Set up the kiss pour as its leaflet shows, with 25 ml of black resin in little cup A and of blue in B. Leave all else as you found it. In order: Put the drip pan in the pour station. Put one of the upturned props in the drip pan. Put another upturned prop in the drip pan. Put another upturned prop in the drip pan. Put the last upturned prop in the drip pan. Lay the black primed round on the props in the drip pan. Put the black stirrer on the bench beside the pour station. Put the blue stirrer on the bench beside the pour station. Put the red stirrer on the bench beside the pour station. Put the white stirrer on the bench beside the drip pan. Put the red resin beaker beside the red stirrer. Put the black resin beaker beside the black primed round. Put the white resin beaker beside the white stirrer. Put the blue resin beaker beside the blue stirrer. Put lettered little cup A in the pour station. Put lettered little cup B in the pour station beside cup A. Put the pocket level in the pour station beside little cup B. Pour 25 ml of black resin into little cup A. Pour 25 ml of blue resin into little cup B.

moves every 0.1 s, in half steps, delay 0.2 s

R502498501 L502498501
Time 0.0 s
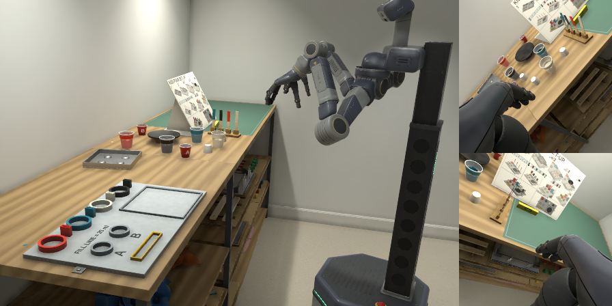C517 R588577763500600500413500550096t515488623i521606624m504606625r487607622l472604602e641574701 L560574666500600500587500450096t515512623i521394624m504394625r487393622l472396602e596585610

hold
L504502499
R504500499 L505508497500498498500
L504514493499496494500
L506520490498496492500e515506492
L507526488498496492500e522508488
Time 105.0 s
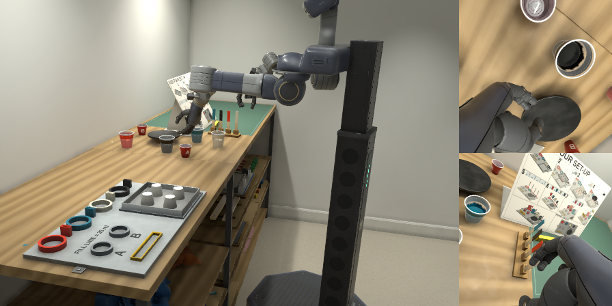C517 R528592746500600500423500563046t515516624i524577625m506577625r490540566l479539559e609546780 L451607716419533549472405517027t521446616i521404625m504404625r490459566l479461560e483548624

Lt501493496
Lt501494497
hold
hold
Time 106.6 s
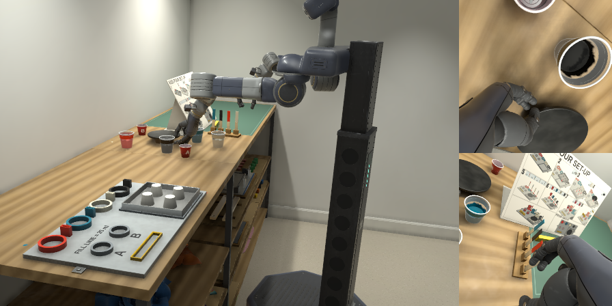C517 R528592746500600500423500563046t515516624i524577625m506577625r490540566l479539559e609547780 L447619718419532549473405517015t523434611i521404625m504404625r490459566l479461560e484555628

L489498505
hold
hold
hold
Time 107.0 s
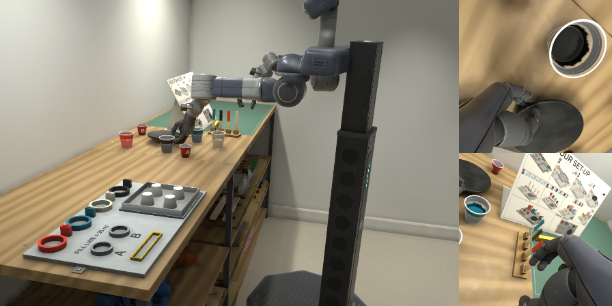C517 R528592746500600500423500563046t515516624i524577625m506577625r490540566l479539559e609547780 L443619720419532549473405517015t523434611i521404625m504404625r490459566l479461560e484556630

Li500511501m500512500
Li501513501
Li502512501m500512500
Li502510501m500508500
Li500509501
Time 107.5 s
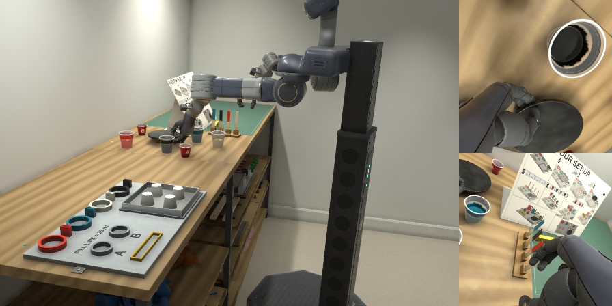C517 R528592746500600500423500563046t515516624i524577625m506577625r490540566l479539559e609547780 L443619720419532549473405517007t523434611i521412626m504413625r490459566l479461560e484556630

Lt499499499i500509500m500508499
Lt499497498i499510500m500509499
Lt498495495m500510498
Lt498493494
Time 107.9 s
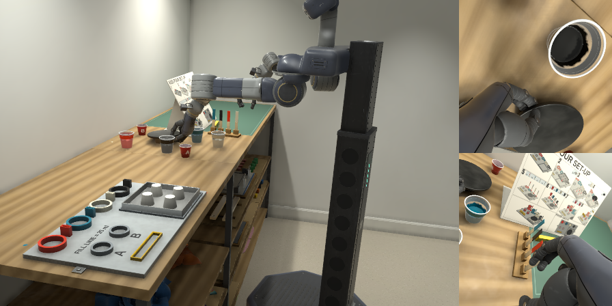C517 R528592746500600500423500563046t515516624i524577625m506577625r490540566l479539559e609547780 L443619720419532549473405517001t523436612i522420627m504420626r490459566l479461560e484556630

Lt498491491m501506498
Lt498488490m501503498
hold
L501494498
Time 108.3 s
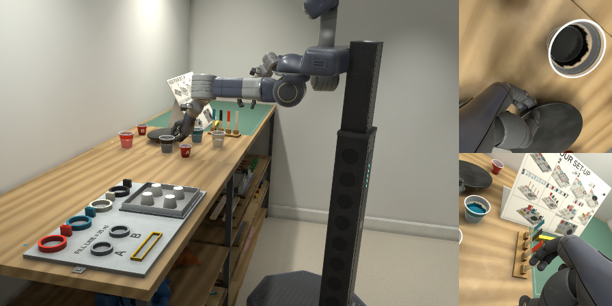C517 R528592746500600500423500563046t515516624i524577625m506577625r490540566l479539559e609547780 L443619720419532549473405517000t521436611i522421627m504423625r490459566l479461560e484556630

L501478498
L501454496500498500500
L502430483499496502500
L506414468497496505500e497446480
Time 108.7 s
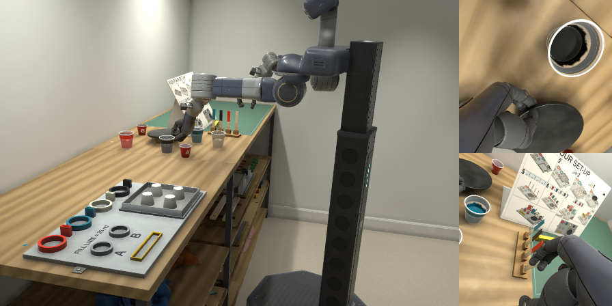C517 R528592746500600500423500563046t515516624i524577625m506577625r490540566l479539559e609547780 L443617720419532549473405517000t520435610i522420627m504421625r490459566l479461560e484555630

L507412447496494507500
L507418430494492510500
L508432418494490508500
L507444414494490508500
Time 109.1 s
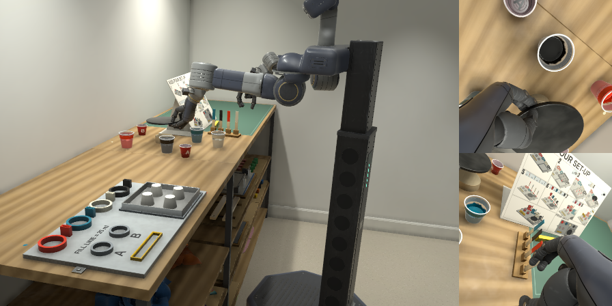C517 R528592746500600499423500563046t515516624i524577625m506577625r490540566l479539559e609547780 L444598711416530545476405519000t520435610i522420627m504420625r490459566l479461560e483541621

L507462420496494507500e508464440
L506480433497496505500e508474451
L504492460499496502500
hold
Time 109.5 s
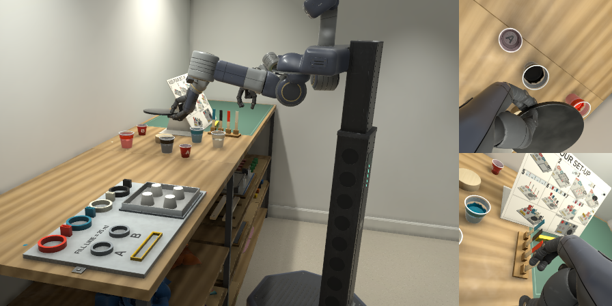C517 R528592745500600499423500563046t515516624i524577625m506577625r490540566l479539559e609547780 L445587694412528539479405522000t520435610i522420627m504420625r490459566l479461560e485533607

hold
hold
hold
L501498498500500502500
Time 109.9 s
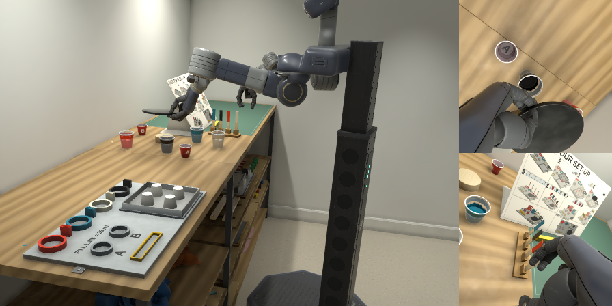C517 R528592746500600500423500563046t515516624i524577625m506577625r490540566l479539559e609547780 L445587691411527537480405522000t520435610i522420627m504420625r490459566l479461560e485533606

B498504505
B494514519
B488526537
B483535550
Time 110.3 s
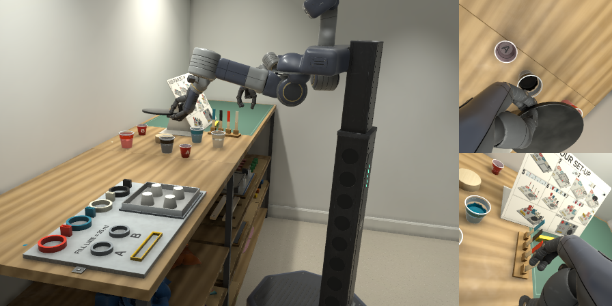C517 R528592745500600499422500563046t515516624i524577625m506577625r490540566l479539559e608547780 L445587690411527537480404522000t520435610i522420627m504420625r490459566l479461560e485533605

B481539553
B484535547
B489524533
B495510516
